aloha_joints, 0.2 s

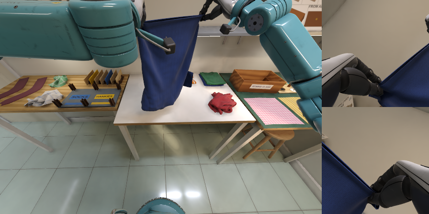R joints 88 38 -48 85 50 -33 22, 713 -175 1285, 76 36 -55, 49 23 84, 0, tips 13 42 125, 22 49 125, 2 51 126. L joints 122 25 -88 121 20 -97 90, 551 50 1286, 84 1 -54, -54 -1 -84, 0, tips 13 -45 125, 23 -51 126, 1 -50 126. Torso joints 283. Base. Head -1 46. Camera 158 -1 1339, 70 -1 -72, -2 -100 0
[2.128, 0.441, -1.536, 2.112, 0.356, -1.684, 1.576, 0.00, 0.013, -0.045, 0.125, 0.023, -0.051, 0.126, 0.001, -0.050, 0.126, 1.529, 0.668, -0.834, 1.486, 0.866, -0.574, 0.383, 0.00, 0.013, 0.042, 0.125, 0.022, 0.049, 0.125, 0.002, 0.051, 0.126, 0.283, 0.000, 0.000, 0.000, -0.017, 0.800]

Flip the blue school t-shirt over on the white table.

[2.128, 0.441, -1.535, 2.113, 0.356, -1.685, 1.575, 0.00, 0.019, -0.079, 0.108, 0.018, -0.027, 0.114, 0.005, -0.037, 0.119, 1.529, 0.668, -0.834, 1.485, 0.869, -0.572, 0.380, 0.00, 0.019, 0.075, 0.108, 0.019, 0.028, 0.114, 0.005, 0.040, 0.119, 0.283, 0.000, 0.000, 0.000, -0.017, 0.800]
